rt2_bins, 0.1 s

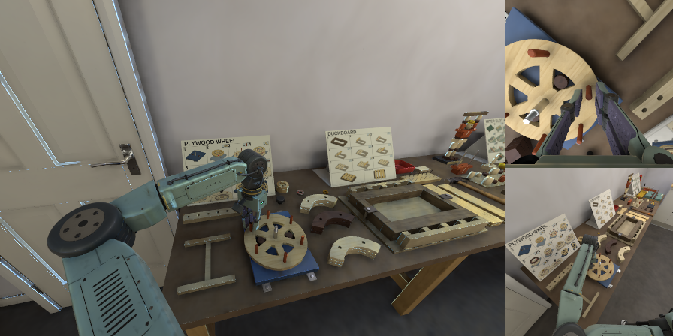R 667 -110 61, 0 0 -100, 76 65 0, 22. Base. Camera 245 -19 534, 85 -19 -49, -21 -98 0

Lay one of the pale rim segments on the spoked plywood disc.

0 128 126 140 128 128 126 209 128 128 128
